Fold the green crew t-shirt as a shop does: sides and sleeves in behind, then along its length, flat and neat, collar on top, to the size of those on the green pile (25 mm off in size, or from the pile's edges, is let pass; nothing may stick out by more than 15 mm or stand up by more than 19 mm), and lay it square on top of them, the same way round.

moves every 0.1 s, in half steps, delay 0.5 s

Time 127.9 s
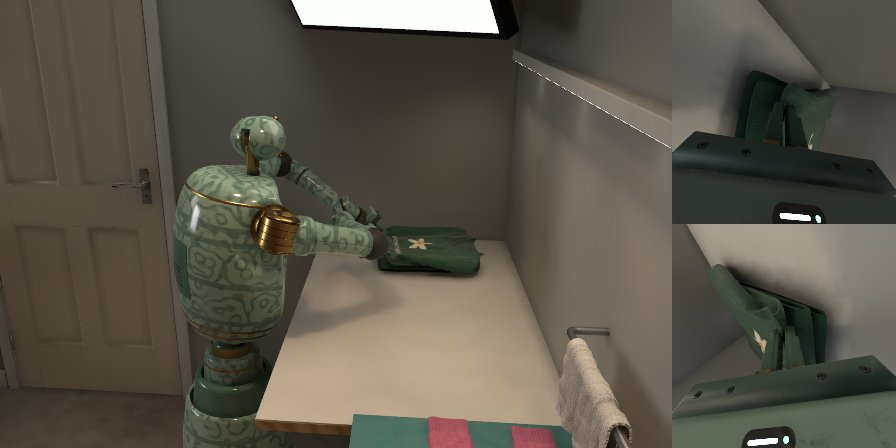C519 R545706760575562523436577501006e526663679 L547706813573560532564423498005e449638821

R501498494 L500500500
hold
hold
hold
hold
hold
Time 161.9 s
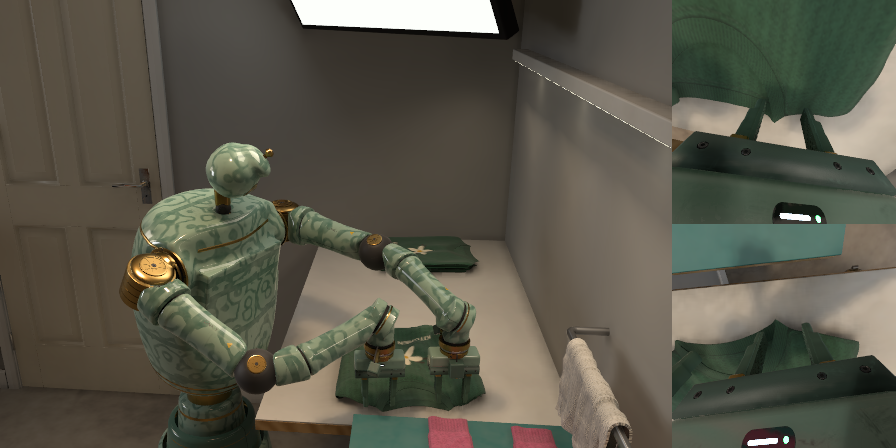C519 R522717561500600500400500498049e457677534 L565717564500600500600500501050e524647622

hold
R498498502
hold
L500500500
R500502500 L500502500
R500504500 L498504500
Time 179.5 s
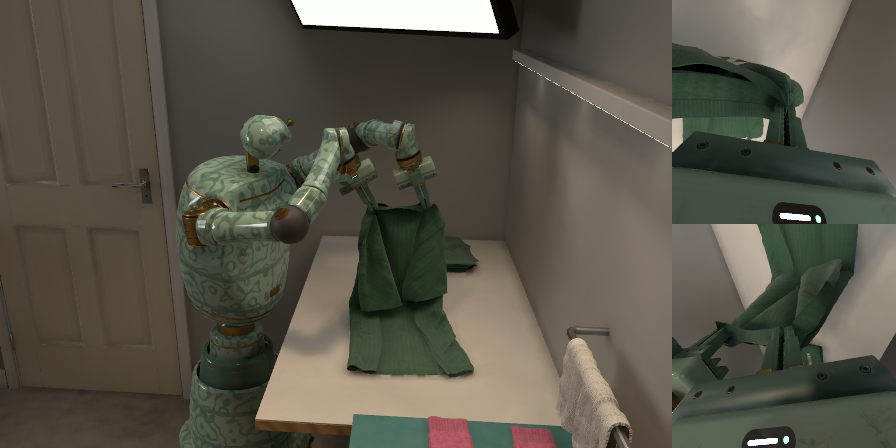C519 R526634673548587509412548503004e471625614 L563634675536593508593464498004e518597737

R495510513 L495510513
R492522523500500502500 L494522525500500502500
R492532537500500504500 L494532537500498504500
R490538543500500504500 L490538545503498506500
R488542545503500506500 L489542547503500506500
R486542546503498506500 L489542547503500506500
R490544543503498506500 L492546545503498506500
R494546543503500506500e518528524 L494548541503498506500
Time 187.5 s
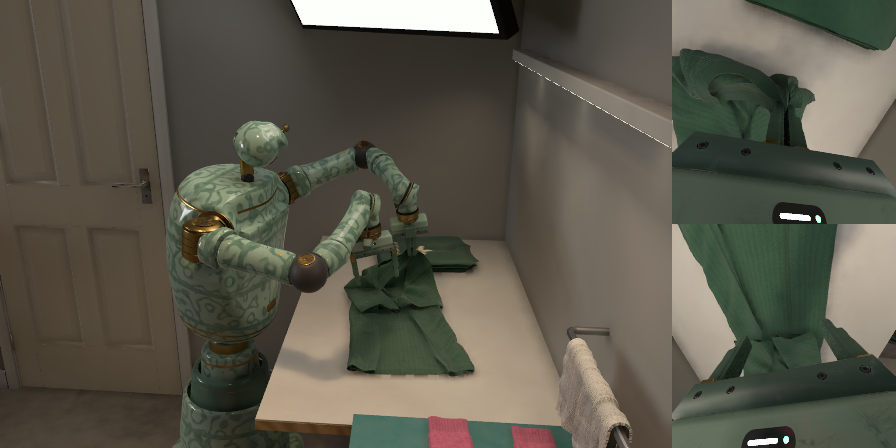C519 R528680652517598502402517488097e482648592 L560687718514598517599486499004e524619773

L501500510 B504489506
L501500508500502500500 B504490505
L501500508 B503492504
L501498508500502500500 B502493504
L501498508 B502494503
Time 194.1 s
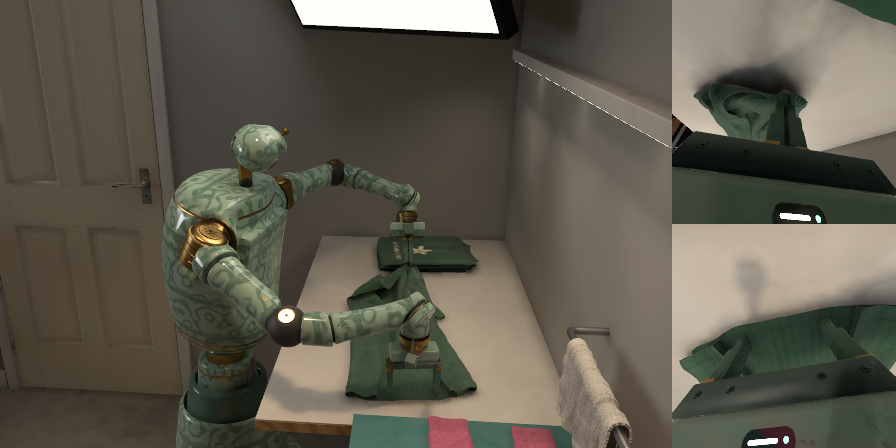C519 R543719573500600500400500498097e471669567 L558699728501586450600500502004e499640795

L500524502494500501500
L500546504486500499500
L501558506482498500500
L501556508482498500500
L501544506484500500500
L500530504490500499511
L498518502496500500500
L498508502498500500500
L500504502
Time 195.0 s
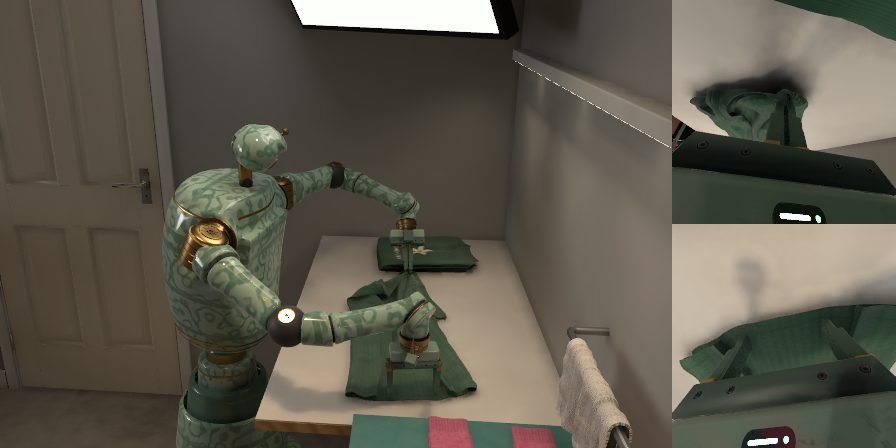C519 R543719573500600500400500498097e471669567 L559708729501581441600500502004e498644795

L501502506
L500502516
L499502526
L499502532
L499500534502500500513
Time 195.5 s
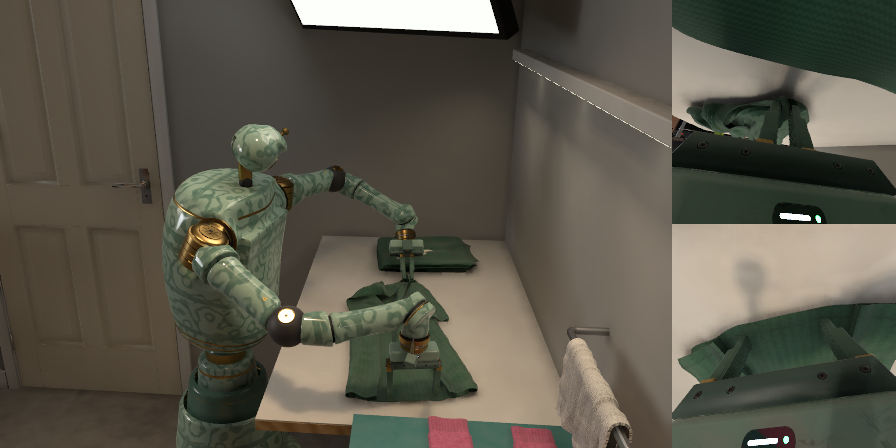C519 R543719573500600500400500498097e471669567 L559714730501577436600500502015e498646795

L500496536504500500500
L498486536508500501517
L490462523516500500500
L480440506522500500505
L467424491526500499500
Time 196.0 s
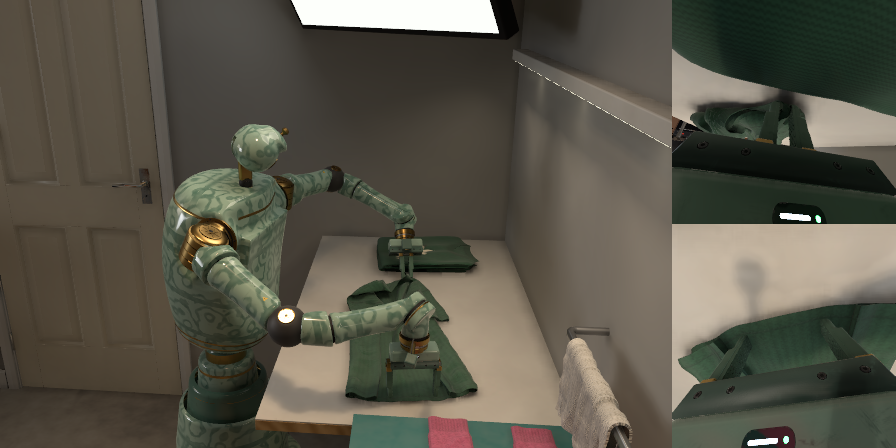C519 R543719573500600500400500498097e471669567 L559715736501576436600500502015e496646797

L460420480528500501500
L455422470528500501500
L456430466526500501500
L472456477516500500500
hold
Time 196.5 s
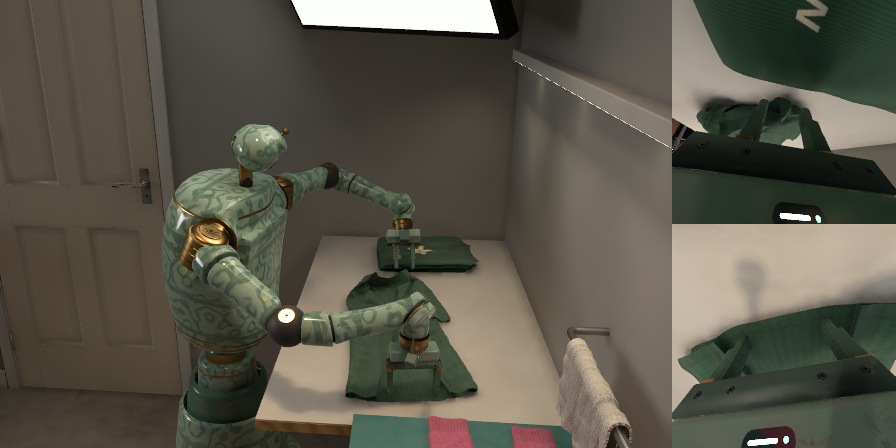C519 R543719573500600500400500498097e471669567 L556706742501584446600500502044e490643800

L498498498
hold
hold
hold
L500500496
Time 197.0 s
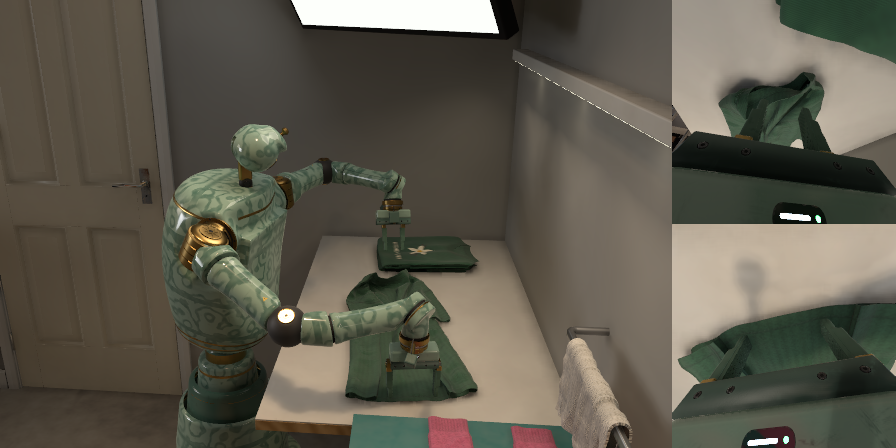C519 R543719572500600500400500498097e471669567 L546690736502593464600499503044e490640801

hold
hold
hold
R496492500502496500495 L510498483506508495500e521488490
R494476503506490501490 L523496466509516489500
R494462503508484499500 L533492449511522485500
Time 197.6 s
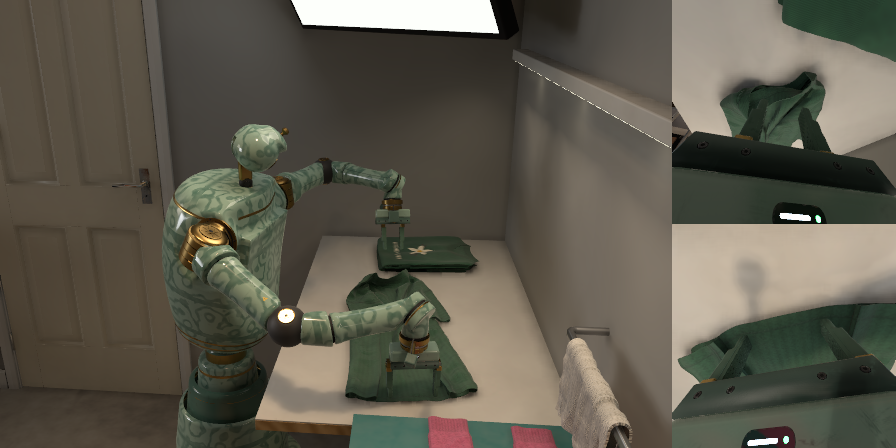C519 R543719573500600500400500498097e471669567 L546690735501593464600500502044e490640800

R493452507510480499493 L538494442512524483500
R491450511512476499500 L540494440514526481500
R489456513514474497493 L536496442514528481500
R484464520514470495500 L529498447513526485500
R480468526516468494493 L523498451511526487500
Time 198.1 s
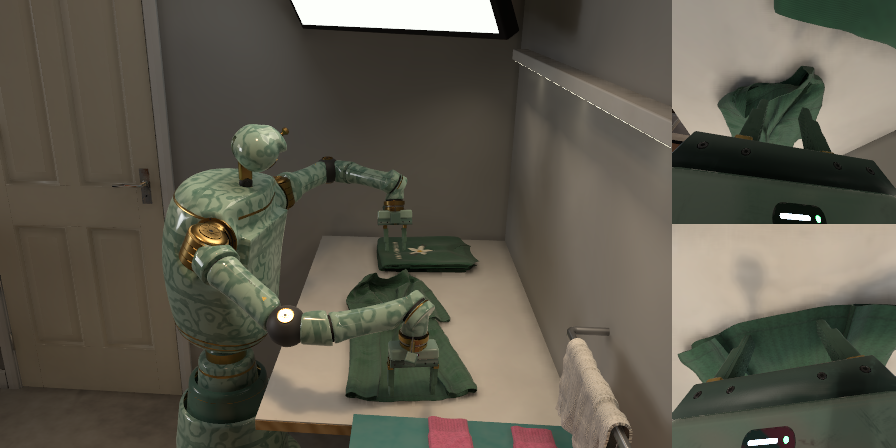C519 R543717573500600502400500495087e470668566 L549690732502594467600496496044e494638798

R478470526518468494500 L524498453509526487500e536488458
R480472526518468494493 L524498453509526487500
R480472526517468492500 L523498451511526487500
R480470526515468492494 L523498451511528487500
R478470526515468492500 L522500454511526487500
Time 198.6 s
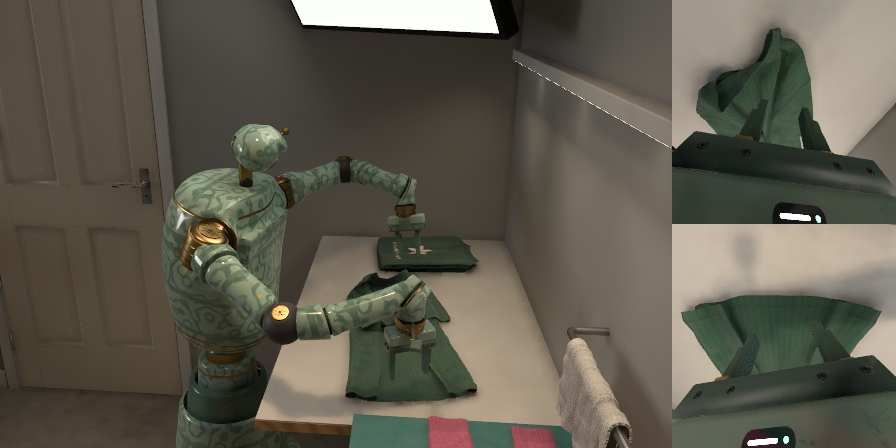C519 R539704577502599514405506470066e468665562 L559689715511597478594483469044e511635784

R480470524516468494496 L522500456511526487500
R484478520514474495500 L519498464509522491500
R487484515510482497500 L513498473505514493500
R493490509506490499500 L507498485502508496500
hold
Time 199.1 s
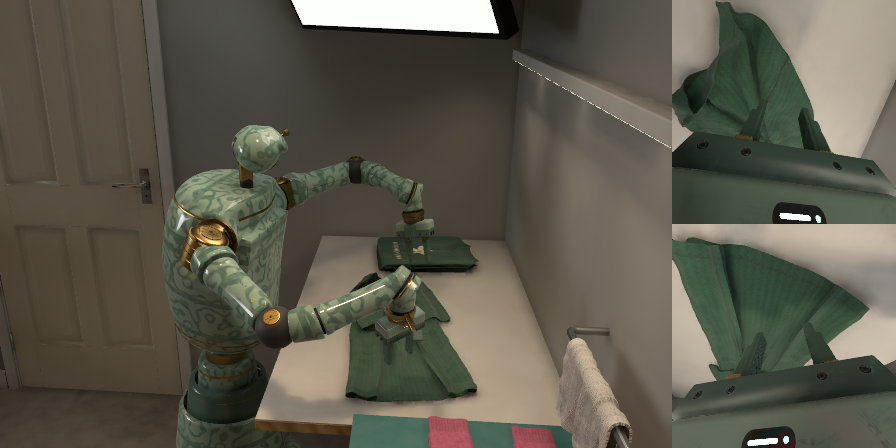C519 R534697584502596529419518445053e464665558 L566689703517597484580477445044e520633771

hold
hold
hold
hold
L498500502
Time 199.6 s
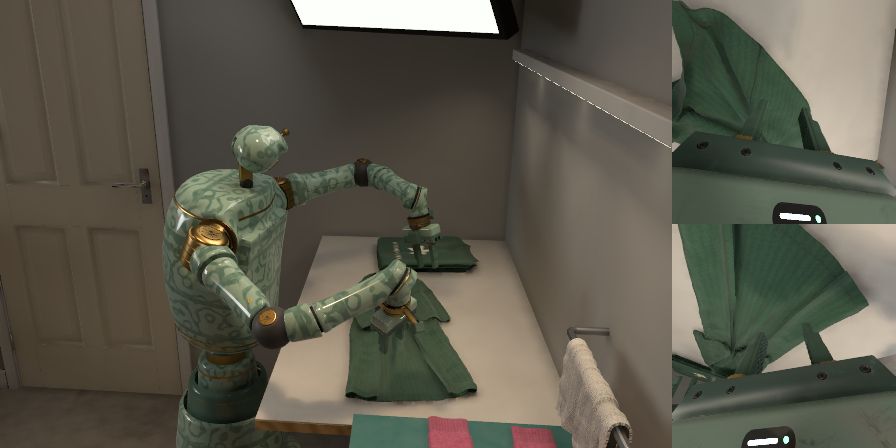C519 R531692587499593537430526433049e464664558 L569689695521597487570476433044e523633765

L498500504
hold
hold
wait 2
L498498498 B500502499
L498498496500498500500 B499504498
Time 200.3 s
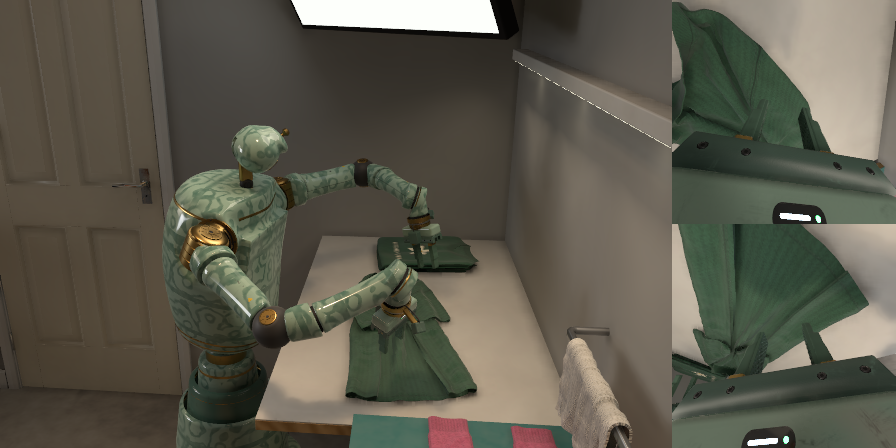C519 R531692587499593538430526433049e464664558 L569689696521597487570476433044e523633766

L498498496 B499505497
L495498494 B499507497
R498500500 L495498490500498500500 B499509496
L497500490 B498510495
L495500490500498500500 B498512494
R498498500 L493498487500498498500 B498513494
L495498486500498498500 B497514493
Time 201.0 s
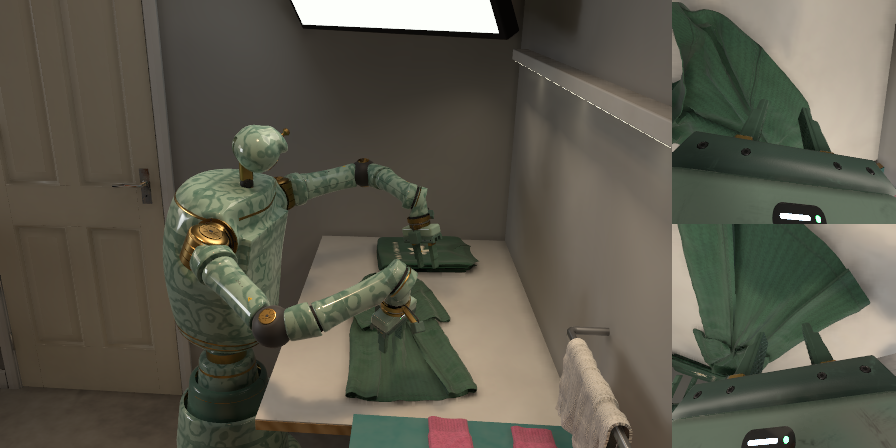C519 R531692588499593538430526434049e463664559 L569689696521597487570476433044e524633766

L495500486500496500500 B497515493
L493498487 B497516493
L492498485500498500500 B498516492
L492500485500496500500 B498516492
L492500483 B497516492
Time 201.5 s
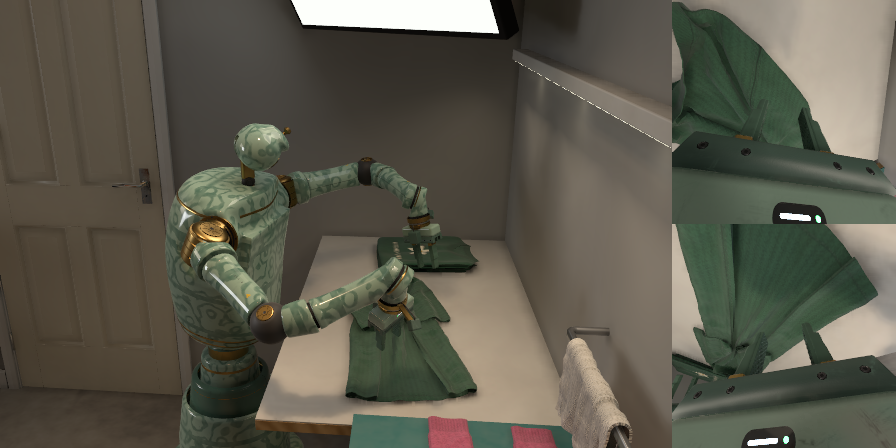C519 R530692592500593538429526435049e462664564 L569689696521597487570475433044e527632768

L492498485500498500500 B497516492
L493498487500498500500 B497516492
L495500486500496500500 B497516493
L495500486 B498515493
L495498488500498500500 B498513494
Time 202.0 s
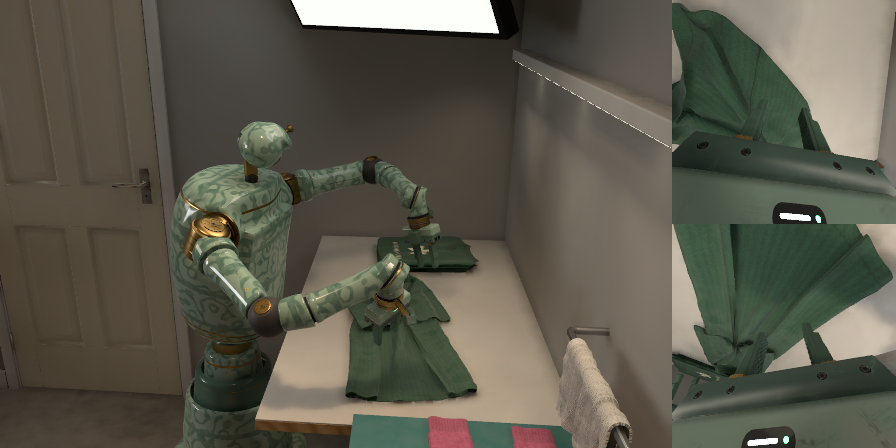C519 R529692597501593538427526437049e459664572 L570689696521597487571476433044e532631770

L495498488500498500500 B498512494
L495500488 B498511495
L495498492498498500500 B498509495
L495500494 B499507496
L495498494500498500500 B499506497
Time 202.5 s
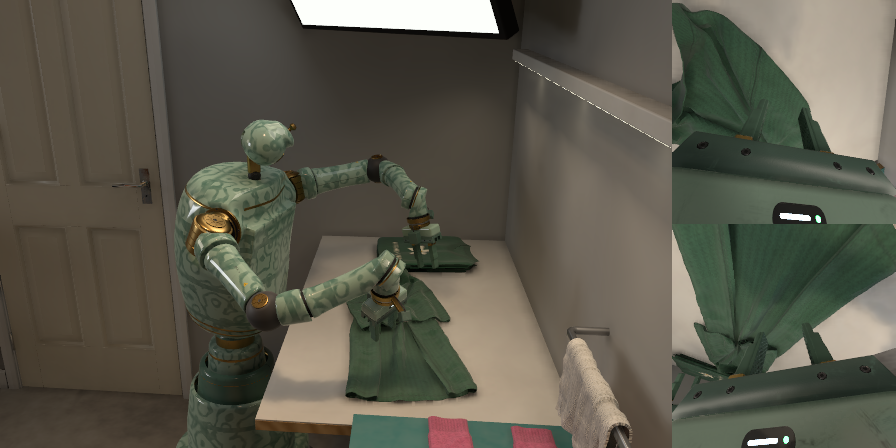C519 R527692603502593537425526439049e457664579 L570689696521597487570476433044e537631771

L497498494 B499505498
hold
hold
hold
R497504508504492496500 L501506492504506498500
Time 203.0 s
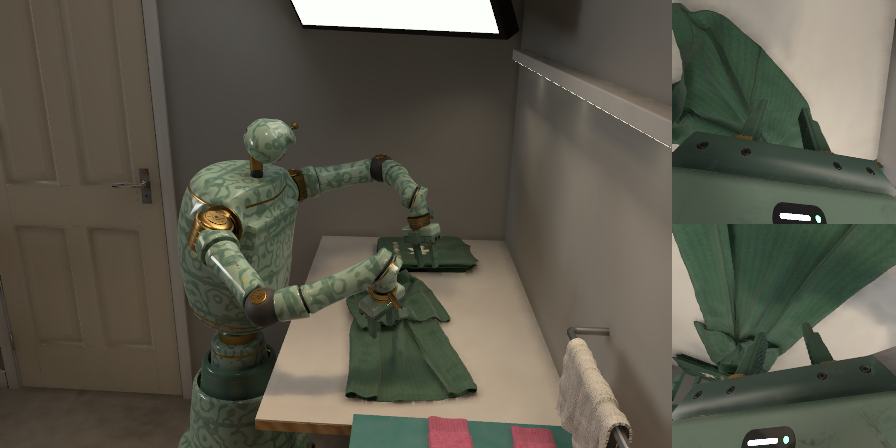C519 R527692606503593537424526441049e456664583 L569689696521597486570475433044e539630772

R494508523507484491497 L504512483508514495500
R491514531509478487500 L506520475511522493500
R487516535511474485497 L507522471513526493500
R488518539513472485500 L509524469513528493500
R488518539513470485500 L509524469513528491500
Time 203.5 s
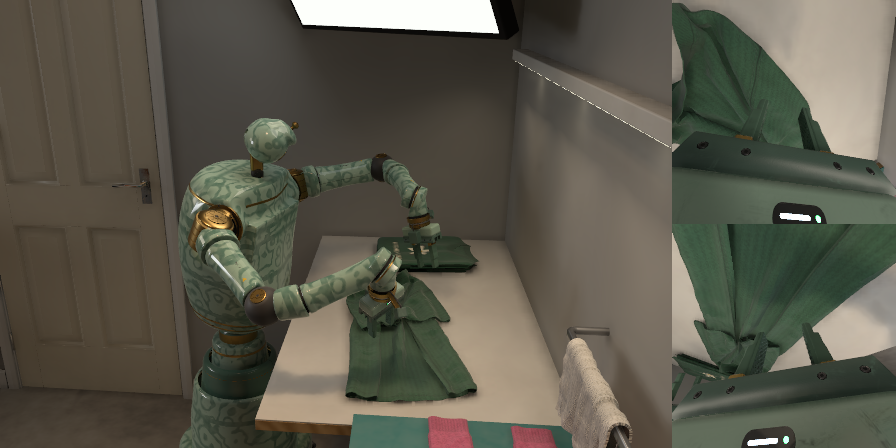C519 R527692606503593538424527440049e456665584 L570689696521597487570476433044e539630771

R488520541512470483500 L509526467513530491500
R488518541512472483496 L509526467513528491500
R488518539513472485500 L509524469513528491500
R488518539513470485497 L507524469513528491500
R490518539512470483500 L509524469513528491500
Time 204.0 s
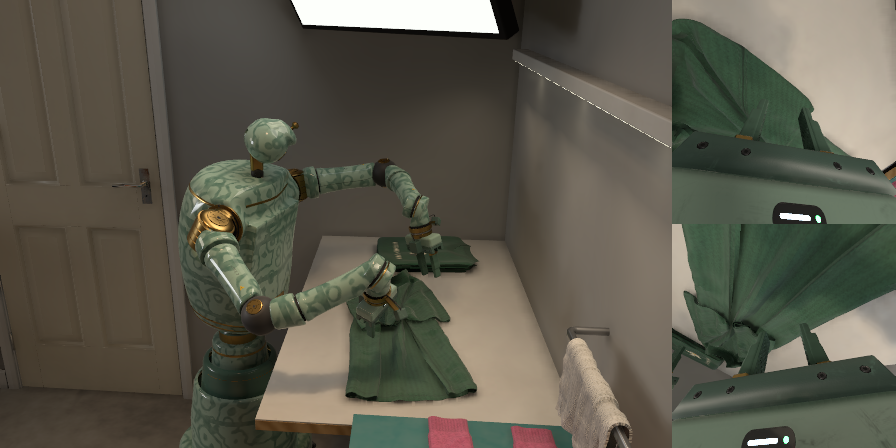C519 R524697615505588547443541429043e453674586 L572695688524597493552481417044e541634761

R490518539512470483500 L509524469513528493500
R488518541513470485500 L509524469513528493500
R488518539513472485497 L507524469513528491500
R489514531511478487500 L505520473509522493500
R492510523507484491500e500522520 L504514481507516493500
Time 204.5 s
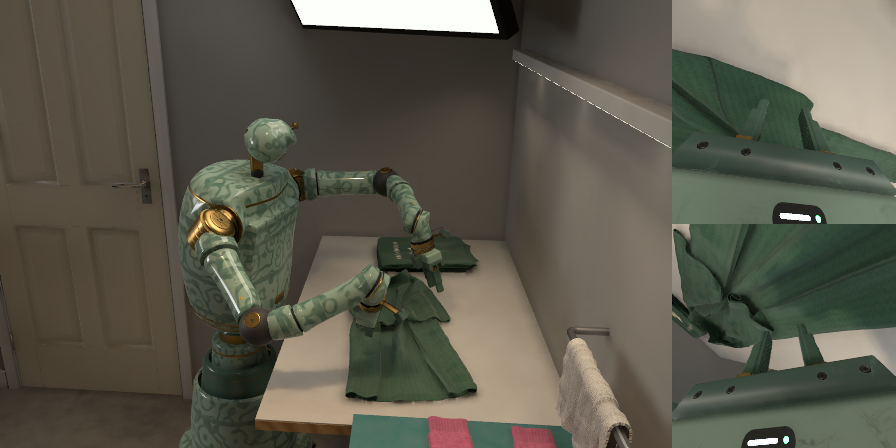C519 R521702626504582558472556422036e451683590 L574702680531595498527489404044e541639749

R495504513504492496500 L501506490
hold
hold
R500498500500500500500
R500500502 L500500502
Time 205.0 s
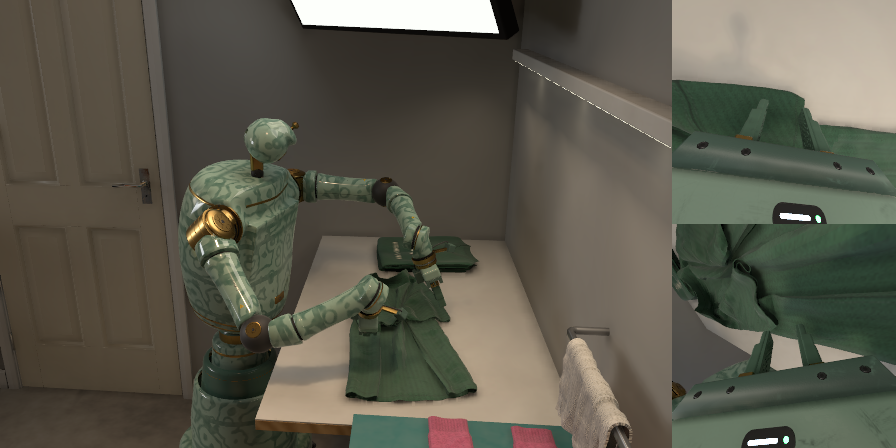C519 R519707635500575566499566425033e451690596 L577708672536593501504499400044e539644740

R503506508 L504504502
R507512513502500500500 L506508501
R512516519506500499500 L508514501
R512518523506500499500 L510518503
R511518525504500500500 L510518503
R509516529504500500500 L508516501500502500500
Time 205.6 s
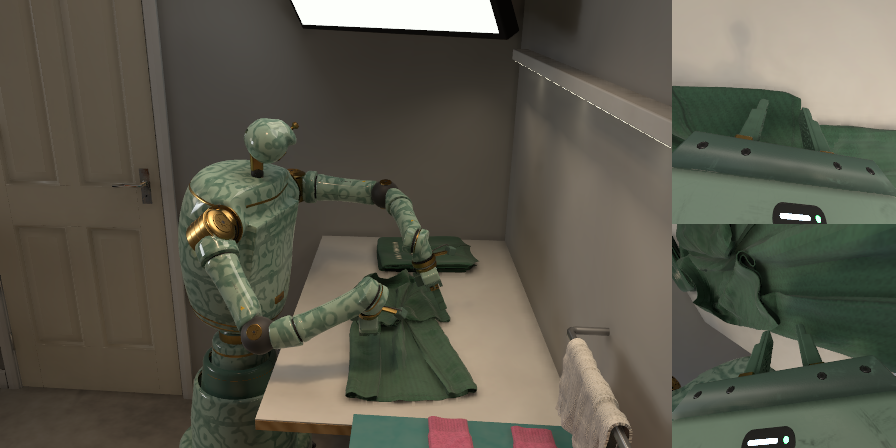C519 R518707636499574567501567426033e451691597 L577709672538593501502500400044e539644739

R505510532 L504512502
R500502536 L500508502
R498498536 L498508502
R498500536 L498508500
R499500530 L500506500
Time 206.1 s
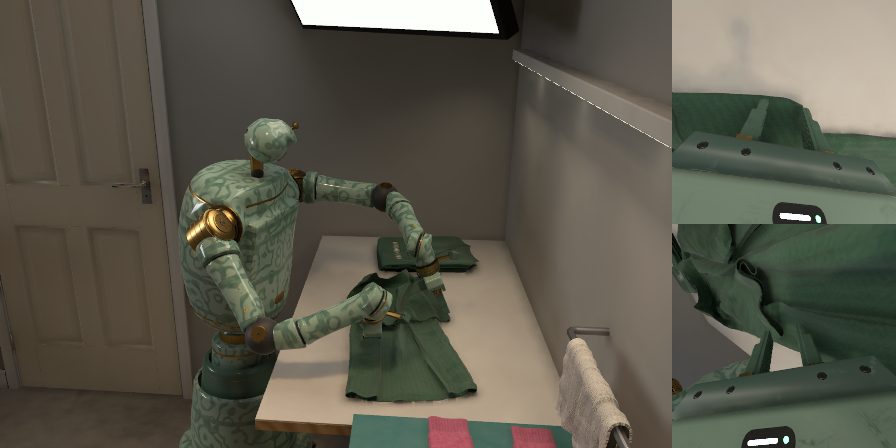C519 R522712642499571570502570429033e453695603 L580713672538593501502500400044e539647739

R498500522 L500502500
L500500500
hold
hold
R500498502
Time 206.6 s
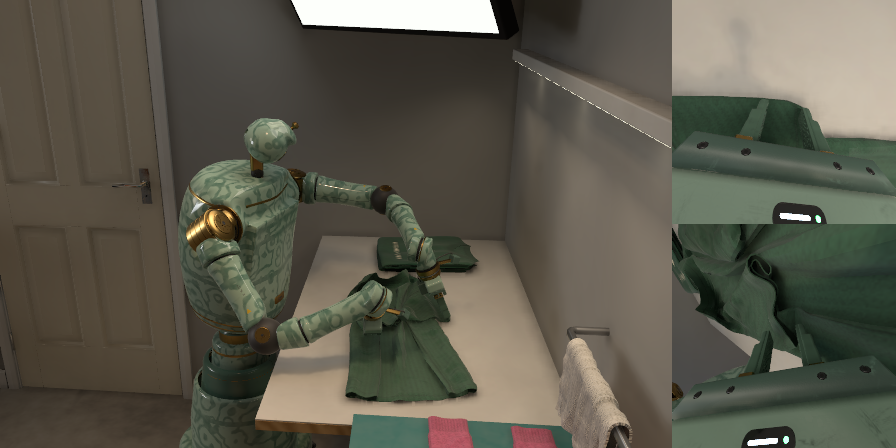C519 R522713651499571571502571429033e454697607 L580716672538593501501500400044e539649739

L498504500
L498512500
L498514500
hold
hold
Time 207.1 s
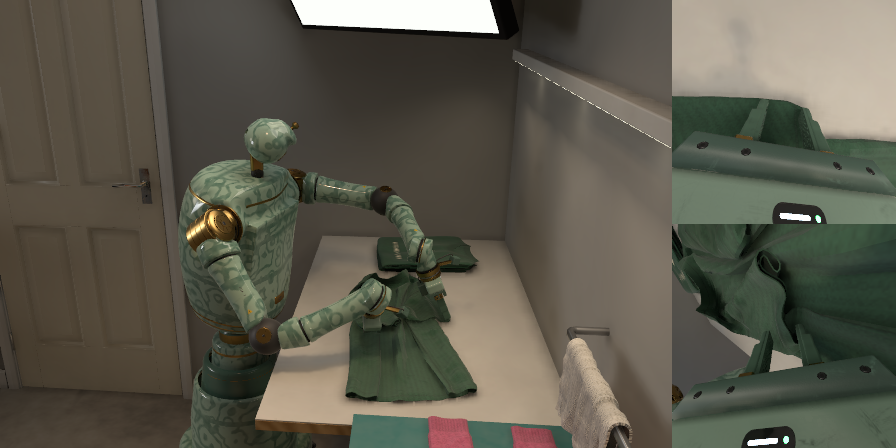C519 R522713653499571571502571429033e454698607 L580716672538593501501500400044e539649738

hold
R500500498500500500497 L498504504500500502496
R500502498500500500493 L499504506500500502490
R500502498 L501504506
R500502498500500500497 L501504506500500500495
L499504508
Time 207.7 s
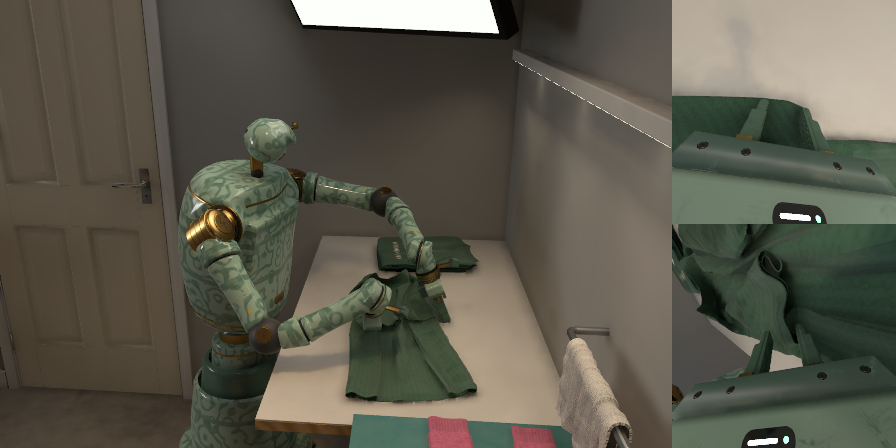C519 R522713653499571571502571429033e454698608 L580718672538593500501500400044e539650738

R500502498500500500496 L499504508502500500494
L499504508
R498502498500500500497 L499504506500500500495
R500502498 L499504508
R500502498500500500497 L499504508500500502494
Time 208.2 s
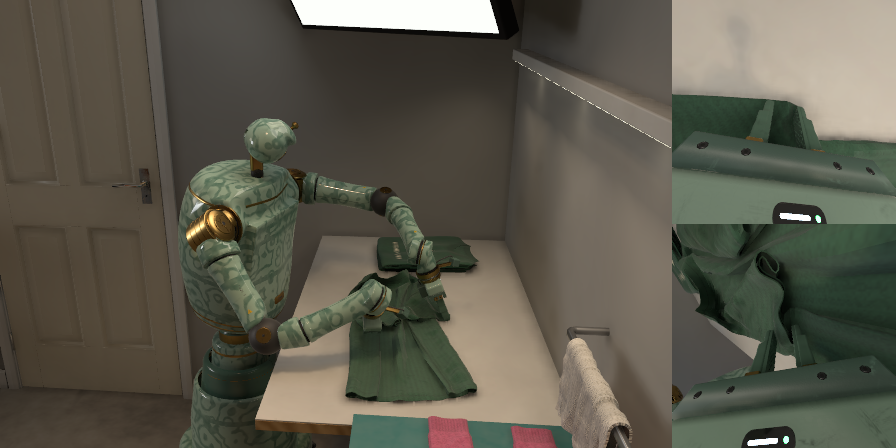C519 R522713652499571571502571429023e454698607 L580718673538593500501499400029e539650740

L499504508
R500502498500500500493 L499504506502500500494
R500504496500500500493 L499504508502500500494
R500504496 L499504508
L499504508
